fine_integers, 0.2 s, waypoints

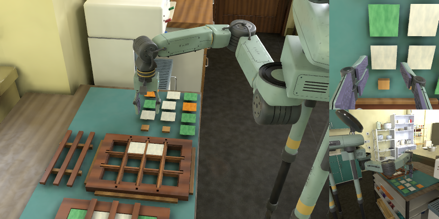R 645 -154 821, 0 1 -100, -100 -7 0, 60. Base. Camera 401 808 1557, 15 -79 -60, -98 -19 0
64451,-15395,82080,-22967,21409,85,5969,0,0,0

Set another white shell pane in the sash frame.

64502,-16200,81580,-22984,21434,10,5971,14,33,1
